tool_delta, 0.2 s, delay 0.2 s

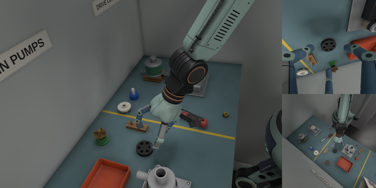R -21 513 449, -41 91 -2, -78 -37 -50, 80, tips 0 -48 147, 42 24 147, -42 24 146. Base. Camera 1473, -7 62 78, 99 11 0

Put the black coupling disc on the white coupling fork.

R499501503503502500501t500500500i500500500m500500501 B500500500
